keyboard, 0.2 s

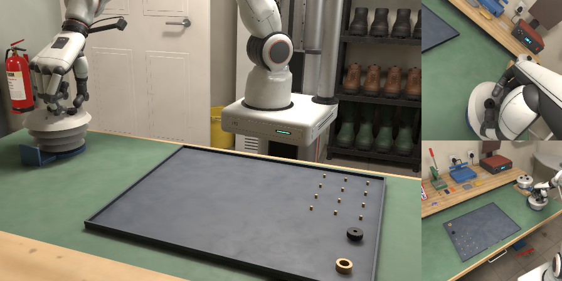R -350 333 1051, -1 100 -1, -35 -1 -94, 18, tips 24 39 154, 24 95 156, 9 62 105, -14 57 93, -30 56 84. Base. Camera 1263, 0 36 93, 100 0 0

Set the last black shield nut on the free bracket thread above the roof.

> d15 r19 s10 z6 thumb 0 -1 0 index 0 1 0
